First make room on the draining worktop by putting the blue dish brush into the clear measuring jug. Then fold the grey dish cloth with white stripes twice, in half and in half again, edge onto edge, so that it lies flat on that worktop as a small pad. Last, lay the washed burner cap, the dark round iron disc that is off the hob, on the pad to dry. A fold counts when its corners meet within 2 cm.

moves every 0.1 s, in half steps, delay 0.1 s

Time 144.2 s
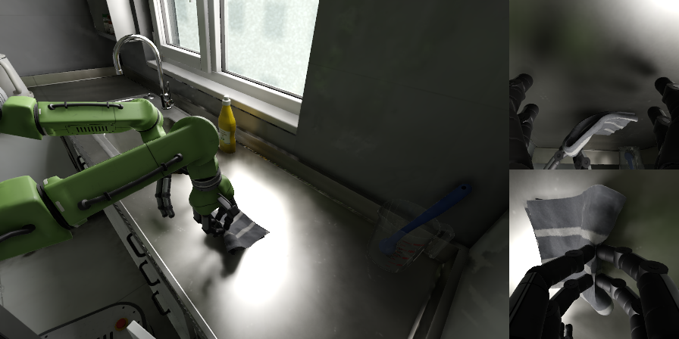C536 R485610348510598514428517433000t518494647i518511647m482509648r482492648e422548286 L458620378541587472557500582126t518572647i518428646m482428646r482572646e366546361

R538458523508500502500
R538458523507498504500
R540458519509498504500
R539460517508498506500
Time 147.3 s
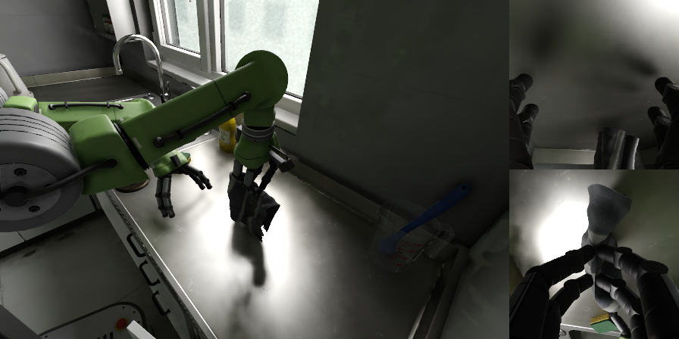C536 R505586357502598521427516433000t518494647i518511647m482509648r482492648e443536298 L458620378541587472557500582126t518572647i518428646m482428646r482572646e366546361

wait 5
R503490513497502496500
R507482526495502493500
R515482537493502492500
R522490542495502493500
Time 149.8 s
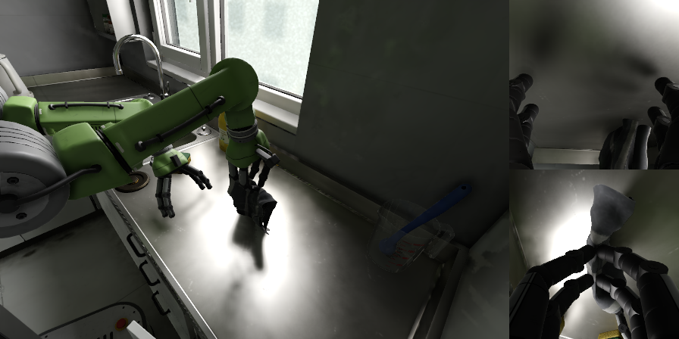C536 R504590362518596521429527435000t518494647i518511647m482509648r482492648e436540298 L458620378541587472557500582126t518572647i518428646m482428646r482572646e366546361

R487506489
R495502496
hold
hold
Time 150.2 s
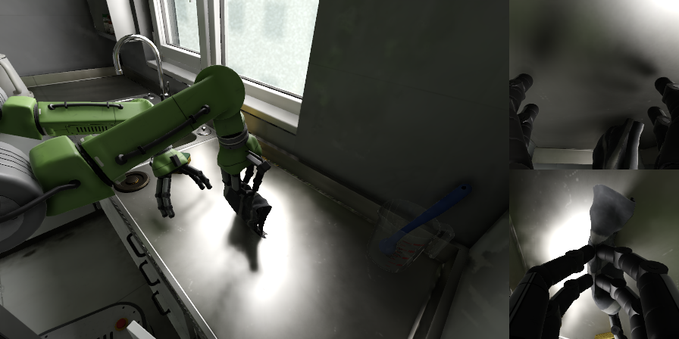C536 R501591360521595522430530435000t518494647i518511647m482509648r482492648e432542295 L458620378541587472557500582126t518572647i518428646m482428646r482572646e366546361

hold
hold
hold
hold
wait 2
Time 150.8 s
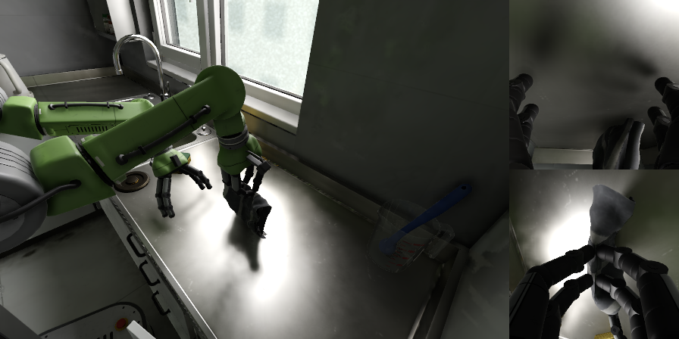C536 R501591360520595522430530435000t518494647i518511647m482509648r482492648e432542295 L458620378541587472557500582126t518572647i518428646m482428646r482572646e366546361

R486508488502502496500
R474516476504502493500
R463526466506500492500
R460528463506500492500
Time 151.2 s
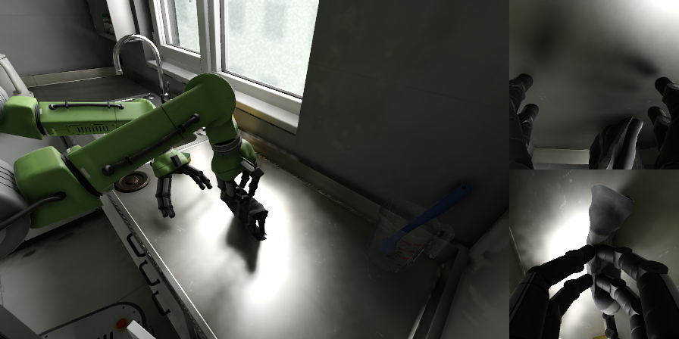C536 R498593357524594523430533436000t518494647i518511647m482509648r482492648e428545292 L458620378541587472557500582126t518572647i518428646m482428646r482572646e366546361

R458534459505500494500
R460538463505500494500
R462544464505500494500
R463548466506500492500
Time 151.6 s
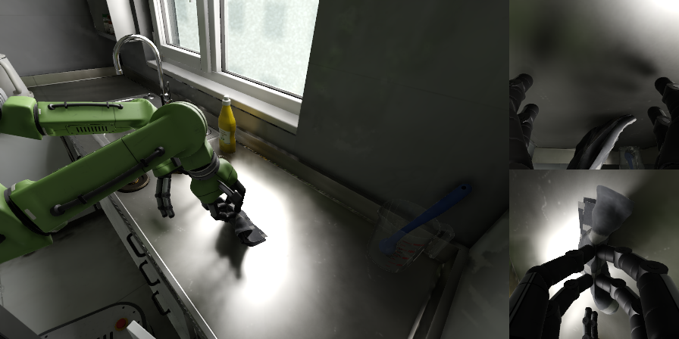C536 R490601350528592527432539438000t518494647i518511647m482509648r482492648e418550281 L458620378541587472557500582126t518572647i518428646m482428646r482572646e366546361

R466550470506500492500
R469552472505500494500
R473552473504500495500
R474550476504500497500
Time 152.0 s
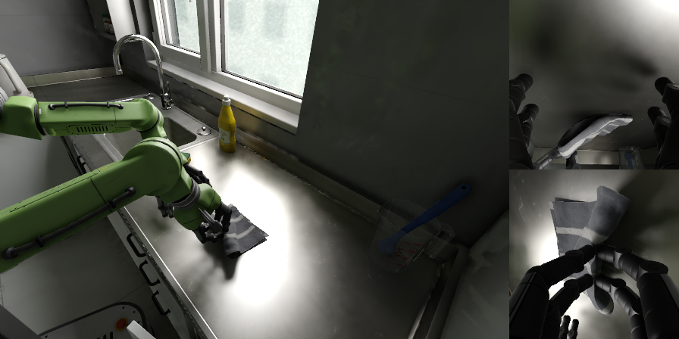C536 R483611344532590530434544439000t518494647i518511647m482508647r482492648e408552272 L458620378541587472557500582126t518572647i518428646m482428646r482572646e366546361

R477544480504500497500
R481534484
R489518490
hold
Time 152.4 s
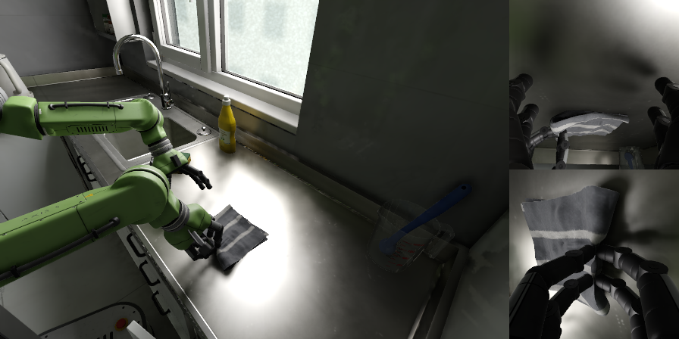C536 R479620340533589532435546440000t518494647i518510647m482508647r482492648e403553267 L458620378541587472557500582126t518572647i518428646m482428646r482572646e366546361

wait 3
Rt500505496i500489494m500489494r500511493
Rt500491499i500504498m500505498r500495498
Rt500481500i500515500m500516499r500484499
Rt500480501i500518501m500519500r500482500
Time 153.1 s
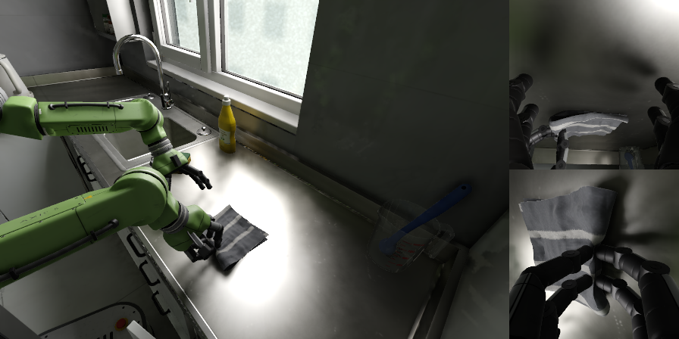C536 R479620340533589532435546440013t518485646i518514645m482513646r482487646e403553267 L458620378541587472557500582126t518572647i518428646m482428646r482572646e366546361

Rt500488500i500513501m500514501
Ri500505500m500506500r500494500
hold
hold
Rt500501500
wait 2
R497482496t500493500i500506500m500506500r500494500 L491480505503500504500
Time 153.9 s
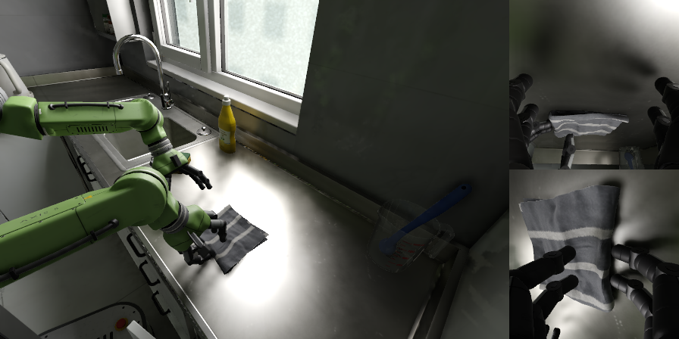C536 R479620340533589532435546440036t518474646i518526646m482526646r482474647e403553267 L458620378541587472557500582126t518572647i518428646m482428646r482572646e366546361

R498462495t500488500i500512500m500512500r500488500 L483460512505500509500
R509448491500502504500t500484500i500516500m500516500r500484500 L473446518506496514500
R524446487500504509500t500483500i500518500m500518500r500482500 L467444522505490516500
R556454481500508518500t500482500i500518500m500518500r500482500 L466458528502480519500
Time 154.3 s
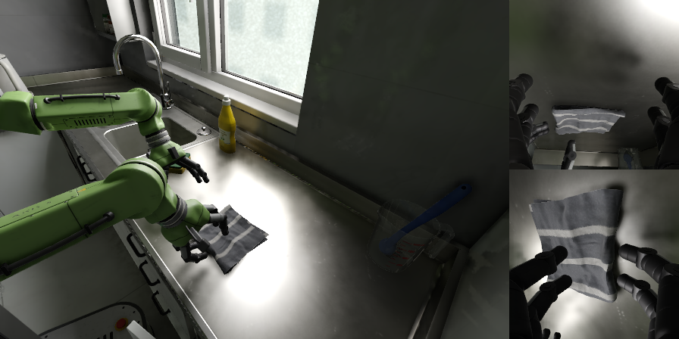C536 R480614339533589532434545440058t518463646i518537647m482537646r482463647e402553267 L455613380537590475556500583126t518572647i518428646m482428646r482572646e365544360

R584470474498512526500t500483500i500519500m500518500r500482500 L469476532497472521500
R601484471498514532500t500483500i500518500m500518500r500482500 L473490533494466522500
R604494471497514534500t500483500i500518500m500518500r500482500 L473494533494464522500
R604498471495516533500t500490500 L472494531497464521500
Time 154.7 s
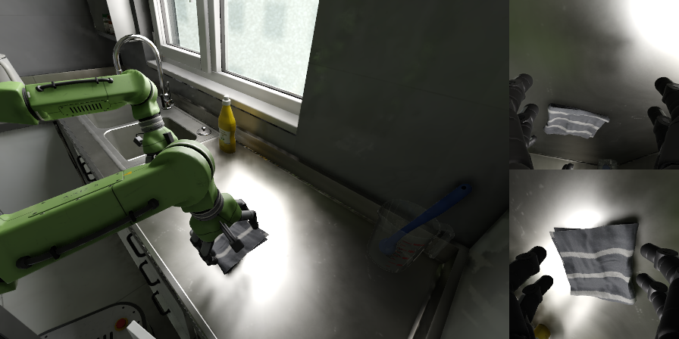C536 R495607334519594530423533446104t518440647i518560647m482559647r482441647e416551276 L448607387528594480539508592126t518572647i518428646m482428646r482572646e364541360

R600502469494516530500t500493500 L470492530497464519500
R594508468493514528500t500497500 L467494531497462519500
R586512471494514526500t500499500 L469496532498462517500
R567510477495510520500 L471496532500464518500
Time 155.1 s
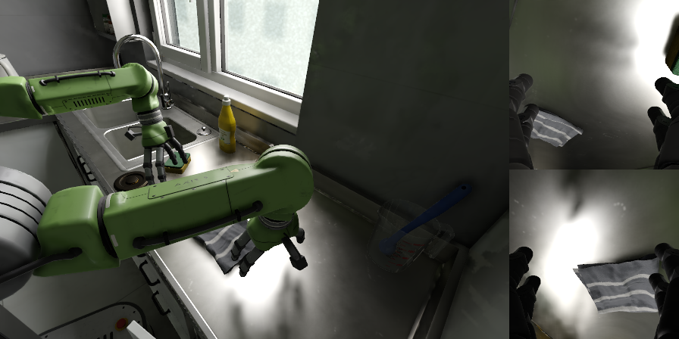C536 R515608328500597526412512454126t518427647i518572647m482572647r482428647e443542284 L442606394520597483512514598126t518572647i518428646m482428646r482572646e365539361

R547506485496508513500 L469498532500464518500
R521502493 L471496532501462516500
L469498532501462516500
R496498498 L467498531503462517500
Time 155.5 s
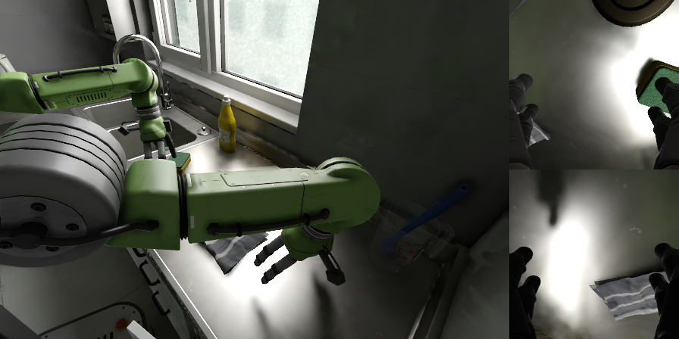C536 R526610324490597523409500459126t518428647i518572647m482572647r482428647e460532287 L435606402511599488479514597126t518572647i518428646m482428646r482572646e367537362

L467500531504462515500
L471502532504462515500
L473504532505462513500
L474504530506464514500
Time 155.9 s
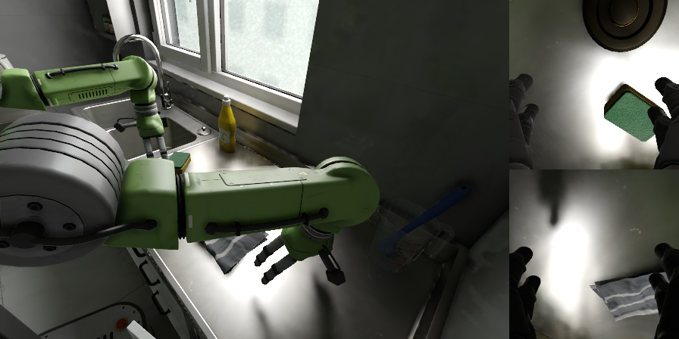C536 R526610324491597523409501459126t518428647i518572647m482572647r482428647e460532287 L429606407504600491456509589126t518572647i518428646m482428646r482572646e368536364

L473504527506468514500
L478500523504474511500
L484500514504482506500
hold
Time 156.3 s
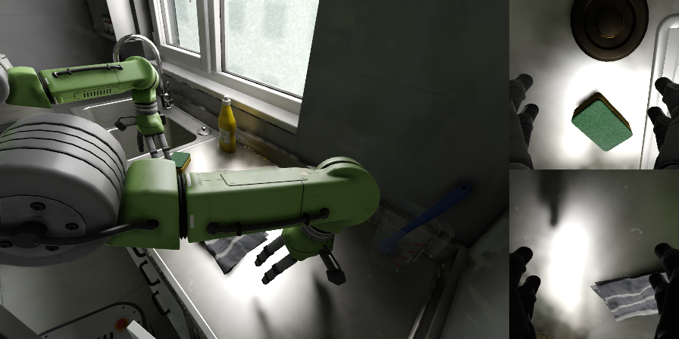C536 R526610324491597523409501459126t518428647i518572647m482572647r482428647e460532287 L424607413496600495436501576126t518572647i518428646m482428646r482572646e369536365

L496500500502498501500
hold
hold
hold
Le502512501
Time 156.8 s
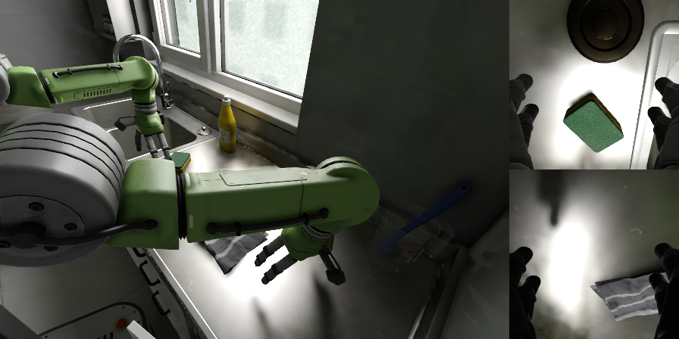C536 R526610324491597523409501459126t518428647i518572647m482572647r482428647e460532287 L423607414495600496433500574126t518572647i518428646m482428646r482572646e369535366

Re505494503 Le502530501
Re505488503 Le502540501
Re505486503 Le502536501
hold
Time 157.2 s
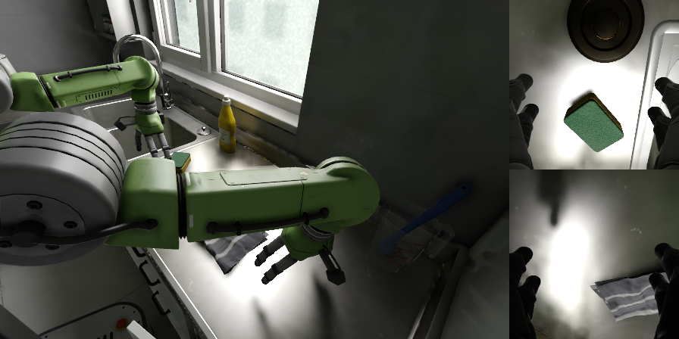C536 R526610325491597523409501459126t518428647i518572647m482572647r482428647e460531287 L423607414495600496433500574126t518572647i518428646m482428646r482572646e369540365

hold
hold
hold
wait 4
Re504496502 Le503514504
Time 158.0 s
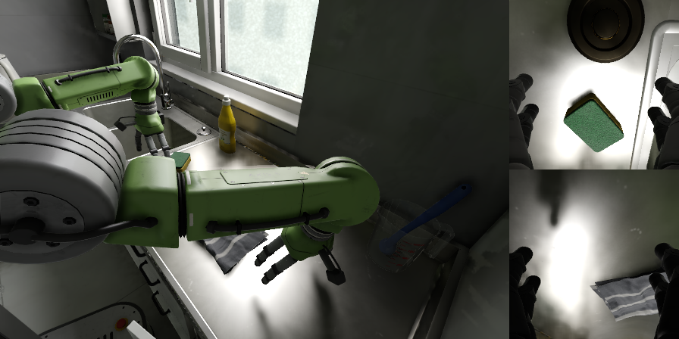C536 R526610324491597523409501459126t518428647i518572647m482572647r482428647e460531287 L423607414495600496433500574126t518572647i518428646m482428646r482572646e369543365

hold
hold
hold
hold
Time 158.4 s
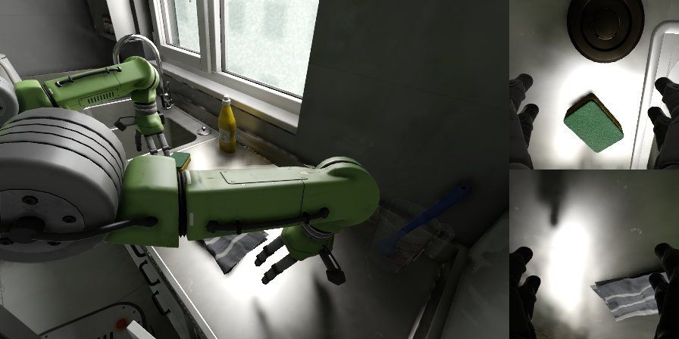C536 R526610324491597523409501459126t518428647i518572647m482572647r482428647e460531287 L423607414495600496433500574126t518572647i518428646m482428646r482572646e369545365

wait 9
L493502496
Re502496501 L484506492e490514493
Re504494502 L471512486e481526484
L459516480
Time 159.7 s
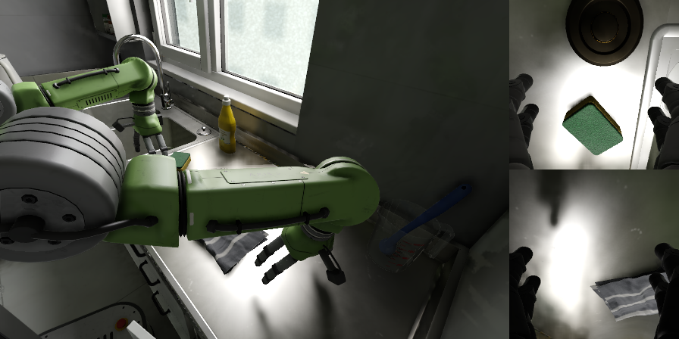C536 R526610324491597523409501459126t518428647i518572647m482572647r482428647e460530287 L421608413495600496433500574126t518572647i518428646m482428646r482572646e368546364

L451516474498500499500
L448514470
L452510470
L460504473
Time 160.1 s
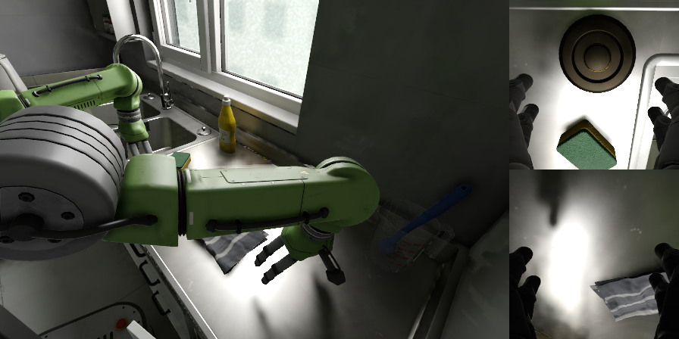C536 R526610324491597523409501459126t518428647i518572647m482572647r482428647e460530287 L411611407496600495433501574126t518572647i518428646m482428646r482572646e358548356

L471500481
L485500490
hold
hold
